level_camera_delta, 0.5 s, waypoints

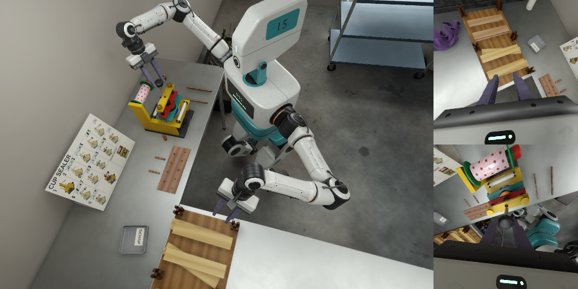R -357 864 787, 24 94 -24, 71 -1 70, 39. L -65 903 173, -42 87 -26, -83 -25 51, 41. Base. Camera 1209, -8 89 46, 100 9 0

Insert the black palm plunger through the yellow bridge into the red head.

R502513495499502500490 L500500500 B500500500
